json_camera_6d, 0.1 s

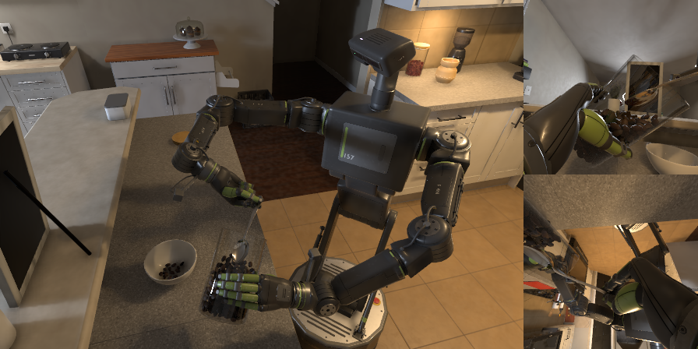R -10 74 845, 90 25 -35, 17 55 82, 0, tips 15 37 124, 24 48 125, 5 48 123, -10 43 56, -22 41 51. L -66 250 750, -93 -1 36, 34 34 88, 96, tips 19 14 122, 19 -111 120, 3 -109 124, -13 -109 119, -28 -103 103. Camera 1727, 0 -80 -60
{"right": {"position": [-0.010, 0.074, 0.845], "rotation": [-0.399, 0.794, -0.459, 0.167, 0.555, 0.815], "gripper": 0.000, "thumb": [0.015, 0.037, 0.124], "index": [0.024, 0.048, 0.125], "middle": [0.005, 0.048, 0.123], "ring": [-0.010, 0.043, 0.056], "little": [-0.022, 0.041, 0.051]}, "left": {"position": [-0.066, 0.250, 0.750], "rotation": [0.128, -0.942, 0.311, 0.340, 0.336, 0.878], "gripper": 0.096, "thumb": [0.019, 0.014, 0.122], "index": [0.019, -0.111, 0.120], "middle": [0.003, -0.109, 0.124], "ring": [-0.013, -0.109, 0.119], "little": [-0.028, -0.103, 0.103]}}

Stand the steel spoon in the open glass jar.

{"right": {"position": [-0.017, 0.103, 0.839], "rotation": [-0.404, 0.786, -0.468, 0.163, 0.565, 0.809], "gripper": 0.000, "thumb": [0.020, 0.066, 0.110], "index": [0.018, 0.032, 0.117], "middle": [0.004, 0.035, 0.114], "ring": [-0.010, 0.043, 0.056], "little": [-0.021, 0.041, 0.051]}, "left": {"position": [-0.066, 0.249, 0.749], "rotation": [0.129, -0.941, 0.313, 0.338, 0.339, 0.878], "gripper": 0.093, "thumb": [0.017, -0.040, 0.124], "index": [0.021, -0.087, 0.126], "middle": [0.004, -0.094, 0.126], "ring": [-0.012, -0.108, 0.120], "little": [-0.027, -0.101, 0.104]}}
